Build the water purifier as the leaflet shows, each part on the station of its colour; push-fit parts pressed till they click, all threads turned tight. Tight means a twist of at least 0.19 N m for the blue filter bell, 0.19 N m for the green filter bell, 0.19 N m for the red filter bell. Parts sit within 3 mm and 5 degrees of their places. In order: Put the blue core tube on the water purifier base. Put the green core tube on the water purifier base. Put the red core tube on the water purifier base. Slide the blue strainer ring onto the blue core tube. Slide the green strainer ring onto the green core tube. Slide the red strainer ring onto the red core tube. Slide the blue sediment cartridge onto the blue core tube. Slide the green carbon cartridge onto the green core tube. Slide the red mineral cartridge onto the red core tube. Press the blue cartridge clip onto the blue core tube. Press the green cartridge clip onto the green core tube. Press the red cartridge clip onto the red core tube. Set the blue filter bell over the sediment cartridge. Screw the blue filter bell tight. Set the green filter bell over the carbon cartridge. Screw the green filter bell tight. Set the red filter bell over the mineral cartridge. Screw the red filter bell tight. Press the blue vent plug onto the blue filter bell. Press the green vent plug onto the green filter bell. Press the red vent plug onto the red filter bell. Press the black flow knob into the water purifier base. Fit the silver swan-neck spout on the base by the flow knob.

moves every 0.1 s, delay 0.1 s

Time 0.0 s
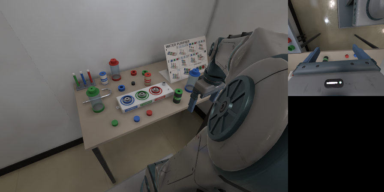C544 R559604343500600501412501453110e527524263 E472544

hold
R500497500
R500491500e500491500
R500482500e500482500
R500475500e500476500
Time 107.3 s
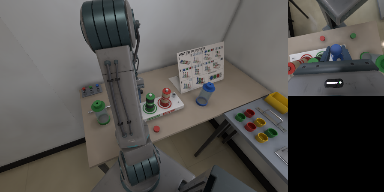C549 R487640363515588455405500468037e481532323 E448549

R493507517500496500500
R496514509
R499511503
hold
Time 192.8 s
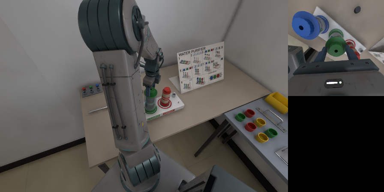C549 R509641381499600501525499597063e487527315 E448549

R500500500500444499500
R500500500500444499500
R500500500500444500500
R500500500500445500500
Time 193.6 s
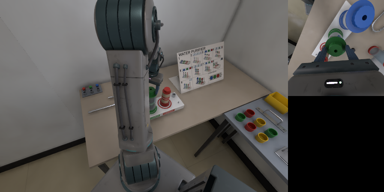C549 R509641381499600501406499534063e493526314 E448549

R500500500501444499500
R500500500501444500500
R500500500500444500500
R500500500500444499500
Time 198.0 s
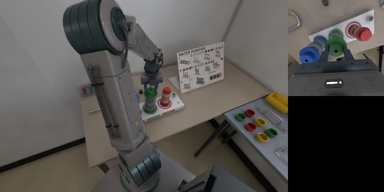C549 R509641381500600501599500510046e478530317 E448549

R499500499500502500494
hold
hold
R499500499500502500515
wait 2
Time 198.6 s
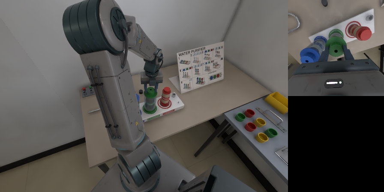C549 R509641381500600502600500509048e478530317 E448549

hold
R501498500
R501487500
R499476501500499500500
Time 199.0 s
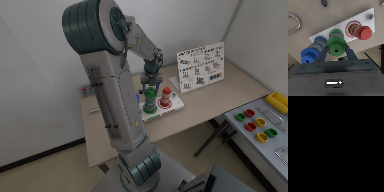C549 R509641381500600502600500508061e478530317 E448549

R496476505500495500500
R491484511500490500500
R486493518499485500500
R483498521499482500500
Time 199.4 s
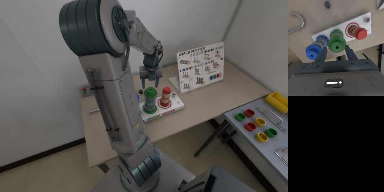C549 R507632384500600502599500517061e478528314 E448549

R483500522500481500500
R484501521500481500500
R484501520500481500500
R485501520500480500500
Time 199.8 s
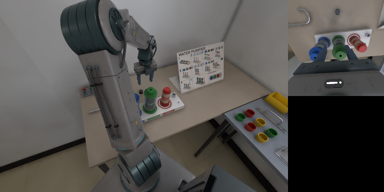C549 R501632392500600501592500539061e476530319 E448549

R485500519500480501500
R486500518500481501500
R486501518500481500500
R485501518501480500500
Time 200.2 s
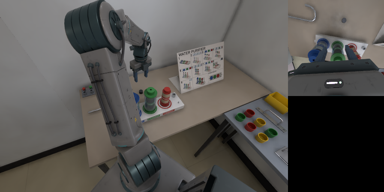C549 R494633399499600500577501563061e474533324 E448549

R485501518500480500500
R486500518500481500500
R487500518500481500500
R487500517500481500500
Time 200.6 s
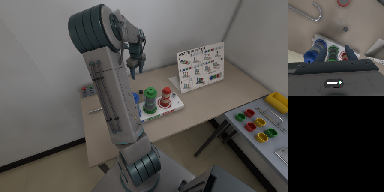C549 R489633407499600500557500582061e473537329 E448549

R487500517500480500500
R486501517500480500500
R486501517500481501500
R487501517501481500500
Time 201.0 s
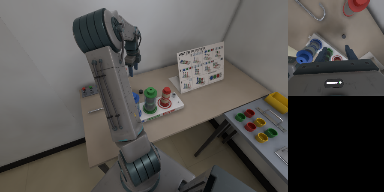C549 R483633414500600500532500595061e472540334 E448549

R487500518501481500500
R485501517500480500500
R486501518500480500500
R486501518500481500500
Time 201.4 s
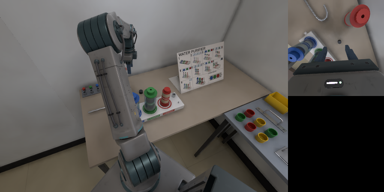C549 R477633421500600500505500600061e472544339 E448549

R486500518500481500500
R485500518500481500500
R485501519500480500500
R485501520500480500500
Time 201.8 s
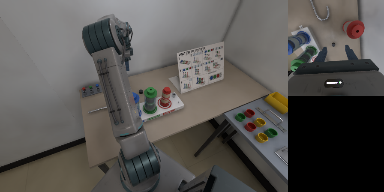C549 R472634428500600500477500597061e472549344 E448549

R484502520500481500500
R484502521500481501500
R483504522500480501500
R484506523501481500500
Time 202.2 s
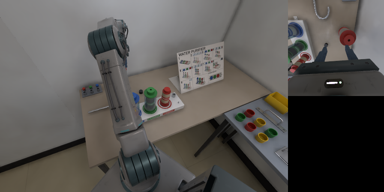C549 R465634437500600500451500587061e471556351 E448549

R485512522501486500500
R487517520500491500500
R492520515500495500500
R496519509
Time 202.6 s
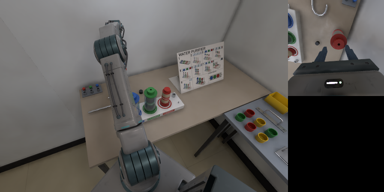C549 R459638445500600500434500575061e471567359 E448549

R498511503
hold
hold
hold
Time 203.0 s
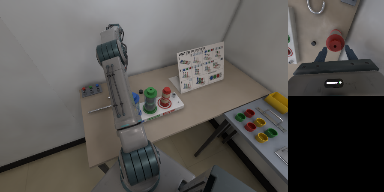C549 R458644448500600500433500574061e470571362 E448549

R500500499
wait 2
R500500500
R500501500
R501509499
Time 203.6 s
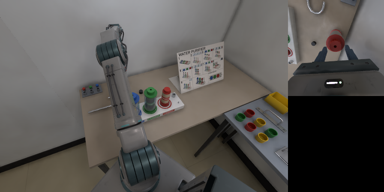C549 R458644448500600500433500574061e470571361 E448549

R502517498
R502520499
R501517500
R500511500
